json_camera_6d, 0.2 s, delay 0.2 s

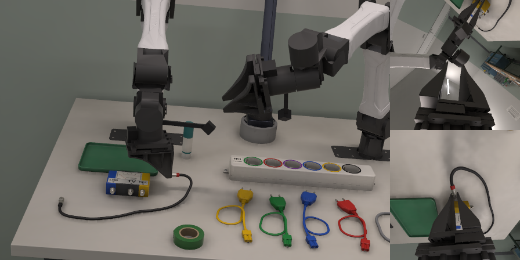R -60 96 1476, -4 92 39, 19 39 -90, 10. L 71 -56 1381, -98 16 14, 3 76 -65, 30. Camera 762, 8 -90 -42
{"right": {"position": [-0.060, 0.096, 1.476], "rotation": [0.980, -0.044, 0.192, 0.193, 0.393, -0.899], "gripper": 0.010}, "left": {"position": [0.071, -0.056, 1.381], "rotation": [0.207, 0.627, 0.751, 0.031, 0.763, -0.646], "gripper": 0.030}}

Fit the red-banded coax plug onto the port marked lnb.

{"right": {"position": [-0.053, 0.025, 1.439], "rotation": [0.996, -0.079, 0.033, 0.047, 0.179, -0.983], "gripper": 0.000}, "left": {"position": [0.046, -0.046, 1.388], "rotation": [0.211, 0.627, 0.749, 0.025, 0.763, -0.646], "gripper": 0.030}}
